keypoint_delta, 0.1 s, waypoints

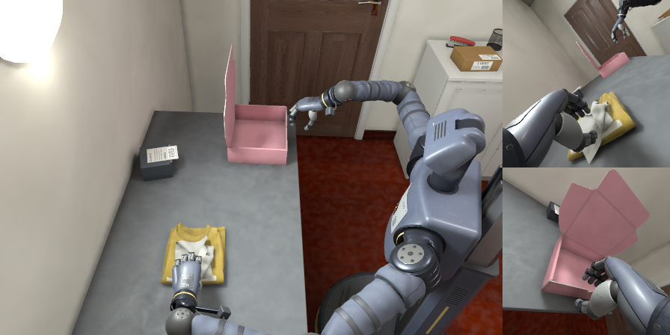R 192 914 1156, -16 99 6, -91 -17 37, 39, tips 15 20 124, 21 74 125, 4 74 125, -13 75 122, -28 76 109. L -148 1005 584, -2 83 56, 3 56 -83, 36, tips 15 -22 124, 21 -72 125, 4 -72 125, -13 -73 122, -28 -75 109. Base. Camera 1879, 1 70 71, 100 -1 0

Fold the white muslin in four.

R501500500494499501502500496t500500500i500499500m500499500r500500500l500500500 L508483503495506489485504497t500500500i500499500m500499500r500498500l500499500 B500500499
